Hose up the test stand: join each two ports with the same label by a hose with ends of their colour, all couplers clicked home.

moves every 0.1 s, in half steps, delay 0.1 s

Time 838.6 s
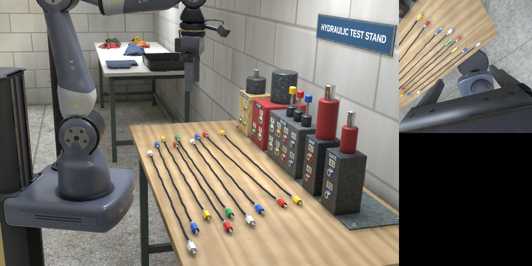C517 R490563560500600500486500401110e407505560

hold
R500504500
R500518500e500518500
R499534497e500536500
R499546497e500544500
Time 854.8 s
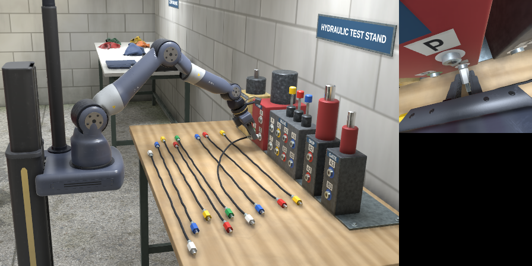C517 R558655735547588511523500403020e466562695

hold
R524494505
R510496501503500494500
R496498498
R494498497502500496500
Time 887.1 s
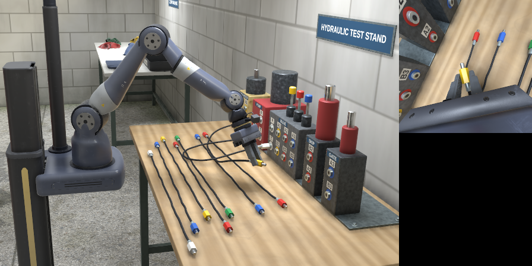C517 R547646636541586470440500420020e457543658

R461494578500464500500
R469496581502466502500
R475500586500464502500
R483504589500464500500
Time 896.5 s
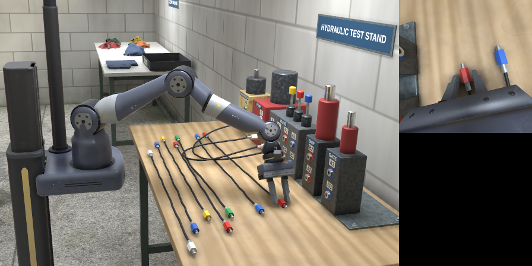C517 R565667601516586452405500468033e482578644

hold
R498498500500502500467
R498500500
hold
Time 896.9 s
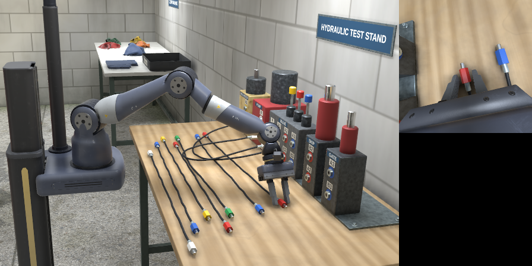C517 R565668601516586452405500469033e482578644

hold
hold
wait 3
R498494500
R498484500500498500500
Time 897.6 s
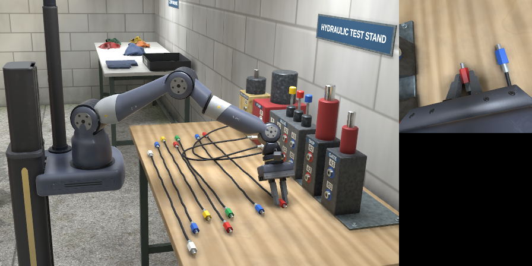C517 R565668601516586452405500469020e482579644

R496468500500494500500
R494454499500486500500
R490450499500476500500
R486450499500468500500
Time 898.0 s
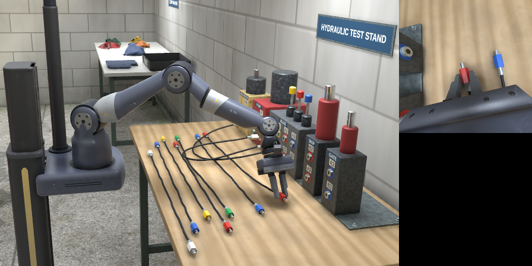C517 R564660601519586454408500462020e480574644

R480452498500464500500
R476456497500464500500
R470462499500464500500
R464466500500464500500
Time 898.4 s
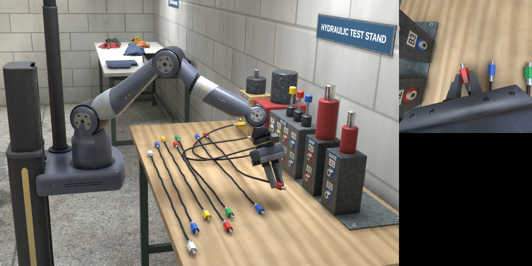C517 R560651601531586460421500438020e472561643

R459472506500464500500
R460476514500462500500
R463482524500462500500
R470488537502464500500
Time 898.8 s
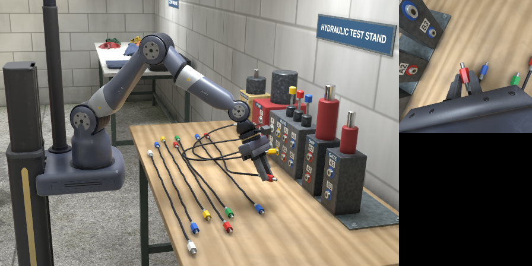C517 R551646603541586471442500418020e461550642

R485498545500464500500
R501508548500462500500
R513516546500462502500
R524522539500464500500
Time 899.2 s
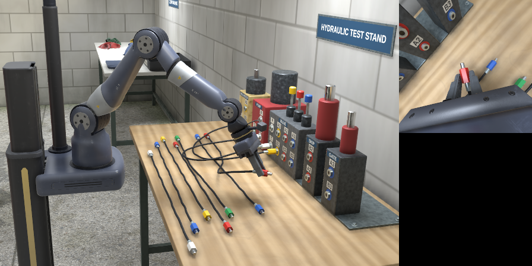C517 R549646613548586484467500406020e457546643

R533524532500464500500
R537522526500462500500
R540520522500462500500
R542518519500462500500
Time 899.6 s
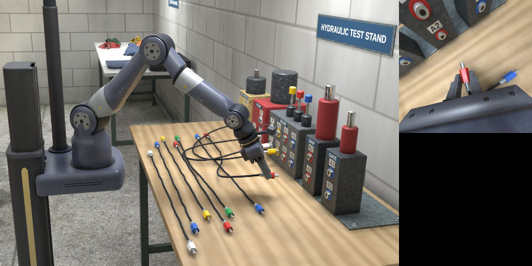C517 R557652619550587497495500400020e462551642

R542514517500464500500
R540510516500466500500
R535506514500478500500
R529502509500488498500
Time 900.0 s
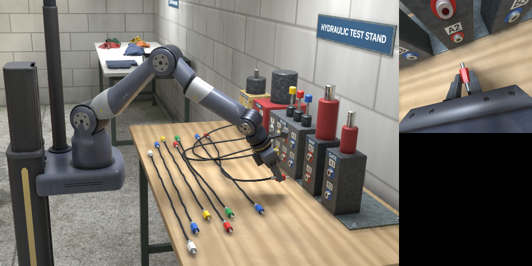C517 R567655623548587510520500402020e469559639

R521500506
R515498506
R508498503
R504498500
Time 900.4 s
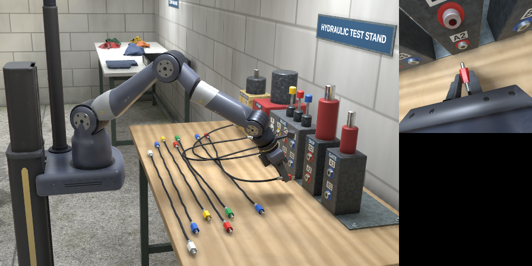C517 R572655625549587512524500403020e472564639

hold
hold
hold
R505496494
R513496491
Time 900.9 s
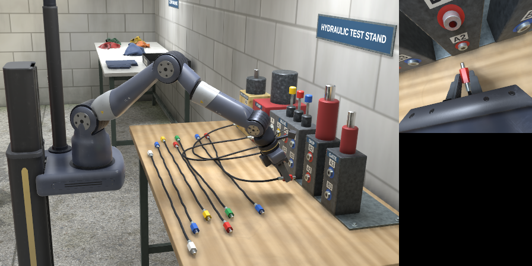C517 R572655625549586512523500403020e473564639

R521498492500500502500
R523500496
R520498500
R520498502
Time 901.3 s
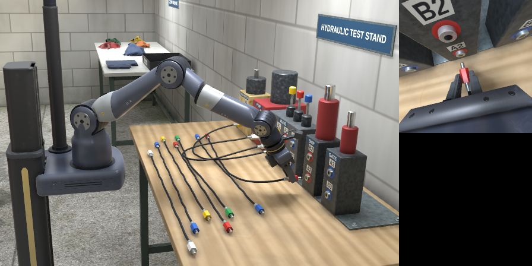C517 R577655623548587512523500403020e475569638

R520496504
R522498504
R526496505500500498500
R525498507
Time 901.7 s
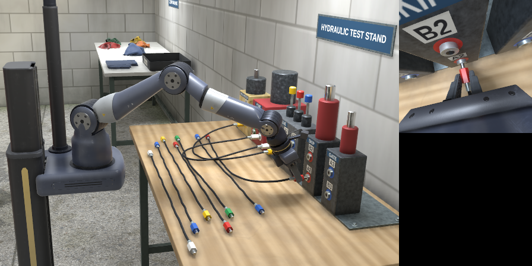C517 R582655624548587512523500403020e478573639

R529496507500500496500
R531496507501500494500
R531496507
R531496507
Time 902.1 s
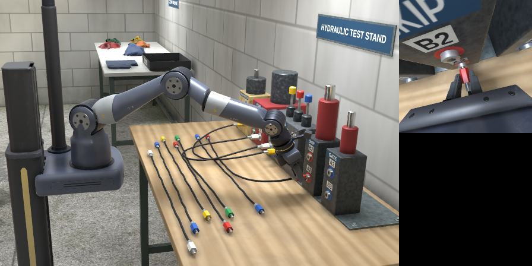C517 R584655624546588513524501403020e480578639

hold
R521496506
R508498503
R492498499498502496500
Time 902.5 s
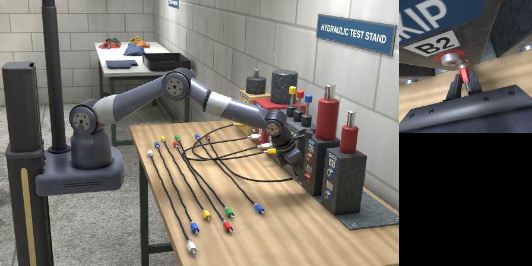C517 R585655625547587512524501403020e481579639

R490498499
hold
R492498499500498500500
hold
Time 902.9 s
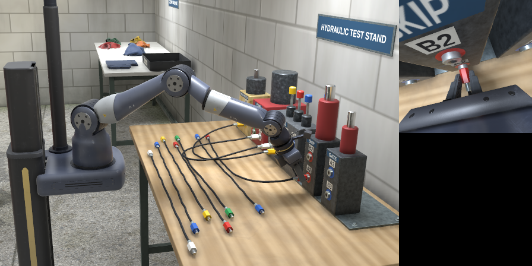C517 R585655625549587511523500403020e480576639

hold
R498496502500500500500
R506496503500500498500
R517494506
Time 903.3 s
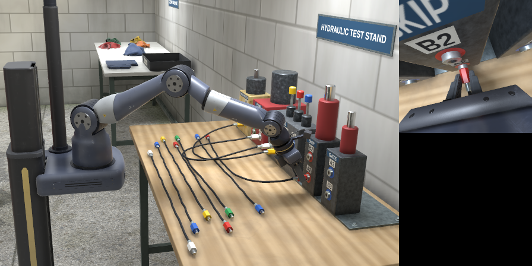C517 R585655625549587512523500403020e480576639

R525494507500500496500
R527494507
R529494507
hold
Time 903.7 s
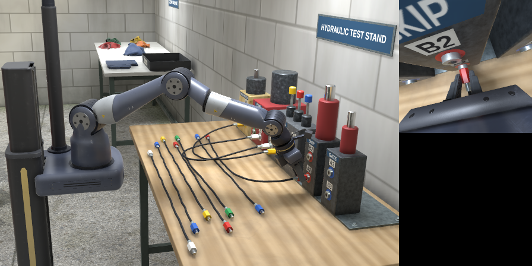C517 R585655625547587512524500403020e480578639

R526494505
R510496503501500494500
R494496499
R492496499500500496500
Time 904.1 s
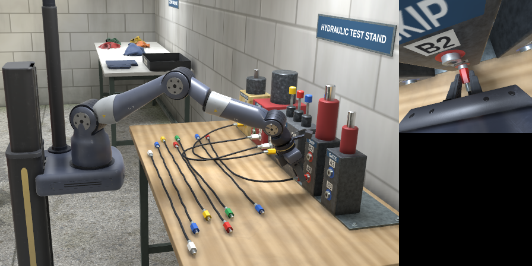C517 R585655625547587512524500403020e480578639

hold
R494496501
hold
R496496502500500500500
R500496502
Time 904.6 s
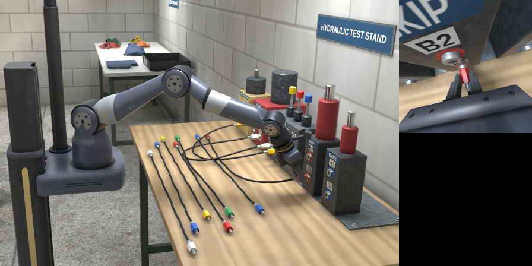C517 R585655625548587512524500403020e480576639

R506494503
R517494506500500498500
R529494507500500496500
R531494507
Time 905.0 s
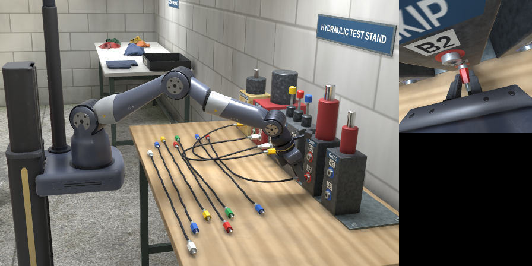C517 R585655625547587512524501403020e480578639

R531494507
hold
R527494507
R512496503499502492500
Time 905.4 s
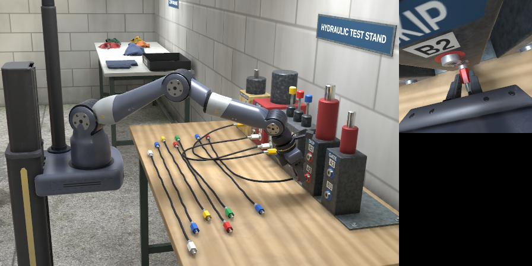C517 R585655625546588512524501403020e481580639

R494496499499500494500
R492496499500500496500
hold
R494496501
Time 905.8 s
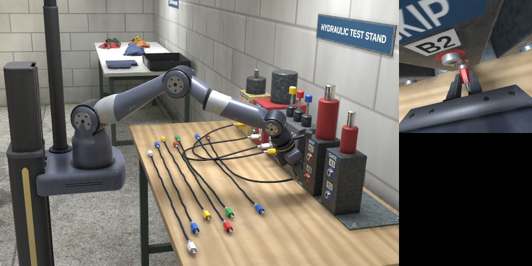C517 R585655625547587511524500403020e480576639

hold
R494496501500500500510
R494496499500500500509
hold
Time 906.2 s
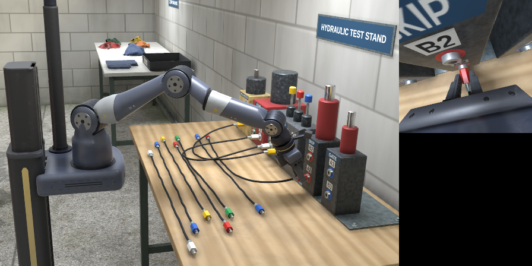C517 R584655625547587511523500403025e480576639

hold
R496500502
R484502498500500498500
R474504495
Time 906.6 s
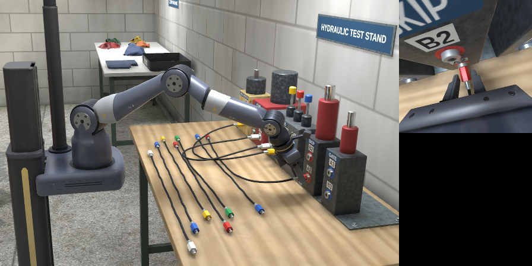C517 R584655624548587512523500403029e479576639

R473504493500500498500
R480502496
R488500497
hold
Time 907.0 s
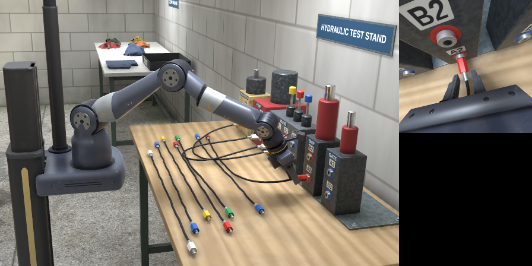C517 R579656623549586512524500403029e477571638

hold
R498498500500500500493
hold
hold
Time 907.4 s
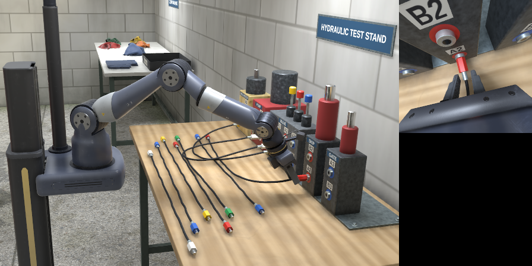C517 R579656623549587512524500403023e477571638

hold
R498498500500500500478
hold
hold
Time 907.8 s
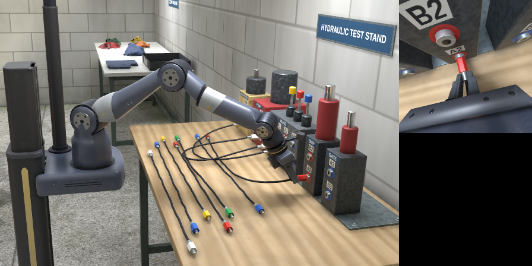C517 R579656623549587512524500403011e477571638

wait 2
R504496502
R512494503500500498500
R519492506
R527492507
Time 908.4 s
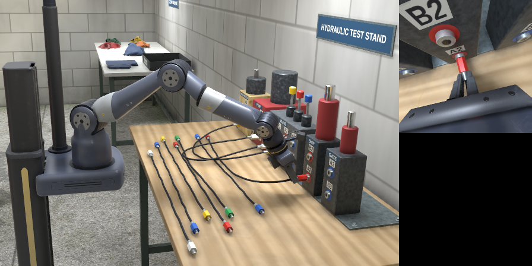C517 R579656623548587512524500403010e477572638

R531494507
R533494508501502492500
R533494508501502490500
R531494507
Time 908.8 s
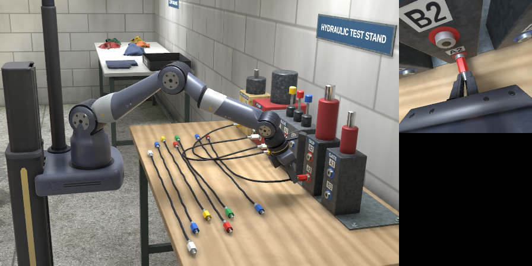C517 R579656623546588512524501403010e478574638

R516494504499500494500
R500496500498500496500
R496496500
R498496502500500498526
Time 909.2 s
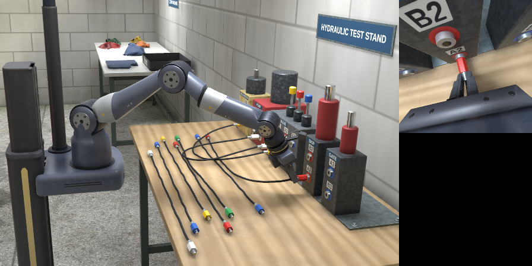C517 R579656623547588512524500403010e477572638

R498496502500500498500
hold
hold
hold
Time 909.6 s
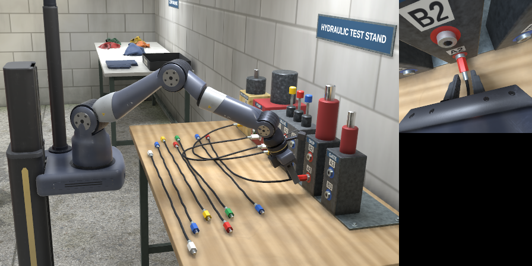C517 R579656623547587512524500403031e477571638

hold
hold
hold
R492488499
R484476496
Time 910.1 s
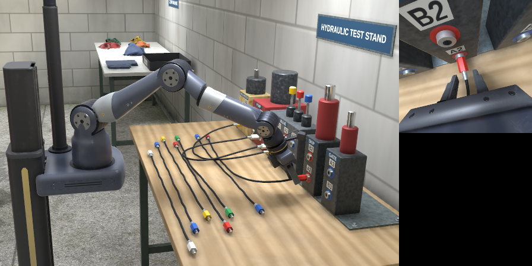C517 R579656623547587512524500403036e477571638

R465458492
R445446488500502500500
R429444482500510500500
R424454480500520500500
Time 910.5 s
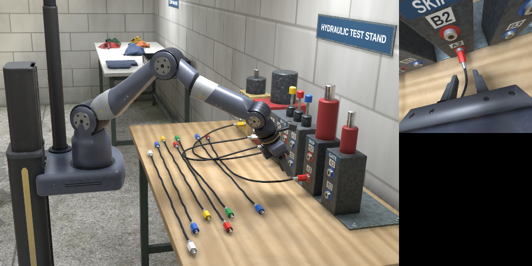C517 R570646621548587511522500402036e471562638

R422458478500530500500
R420458477500536500500
R424460480500536498500
R430464480500534498500
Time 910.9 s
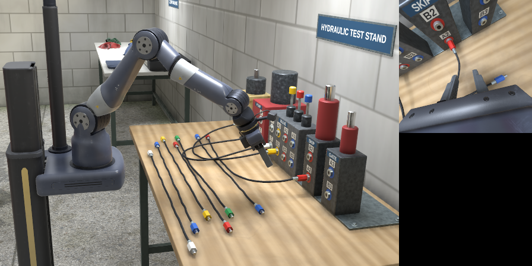C517 R552637616550587499499500400036e457546641

R449474485500528500500
R473484491500518500500
R490494497500508500500
R496498500
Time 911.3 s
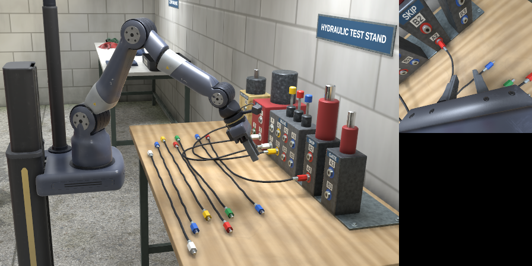C517 R543633613550586490481500402036e447539644

hold
hold
B500499500
B500492500
B500479500
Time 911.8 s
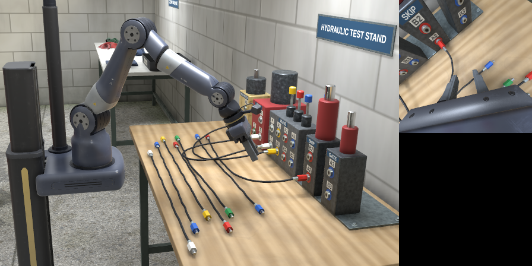C517 R543632613550586490480500402036e447538644

B500464500
B501453500
B501446499
B501443499
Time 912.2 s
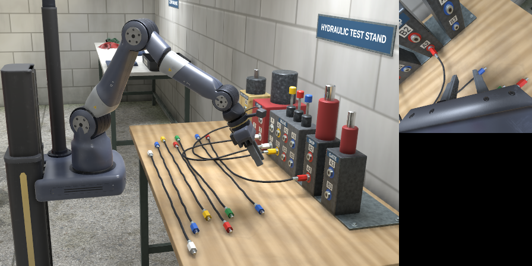C517 R546632599550586490480500402036e450538630

B500445500
B500451500
B501462499
B501475499
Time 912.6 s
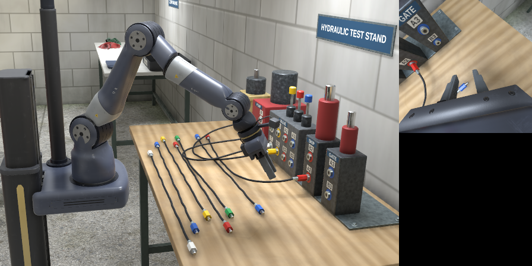C517 R552633575550586490480500402036e456538607

B500489500
hold
hold
hold
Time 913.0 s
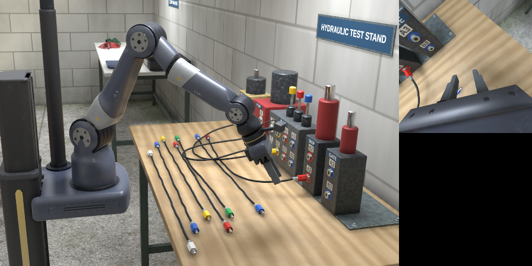C517 R554632569550586490480500402036e457538600

hold
hold
hold
R490500499500502500500
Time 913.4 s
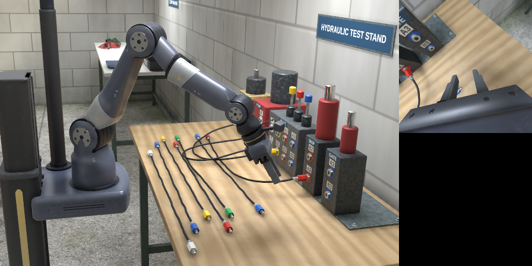C517 R554632569550586490480500402036e457538600

R478502496500508500500
R461504492500518500500
R443508490500526500500
R435510489500532500500
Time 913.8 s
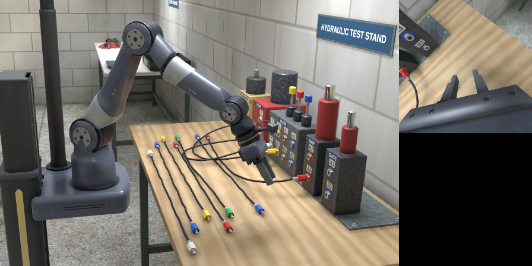C517 R547634568548586485471500404036e455537601

R433512487500534500500
R433512487500534500500
R433512487500534500500
R431516487500534500500
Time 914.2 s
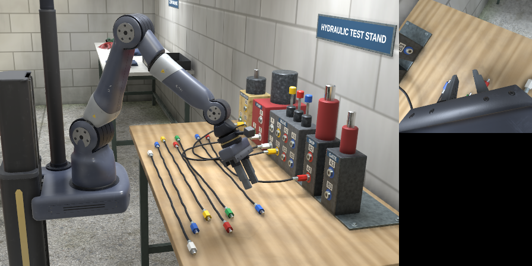C517 R533636565543586473447500415036e448533603

R433516487500534502500
R433518489502536502500
R433520489502536500500
R433522487500534500500
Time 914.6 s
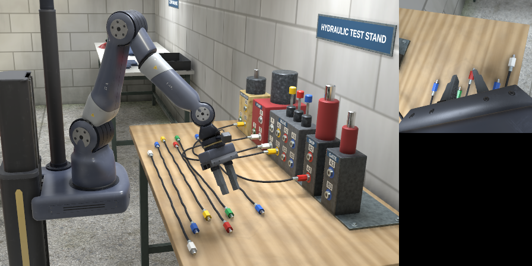C517 R518640562534586464427500432036e443530605

R435524489500534500500
R437528489500536500500
R439530490500536500500
R445536490502534500500
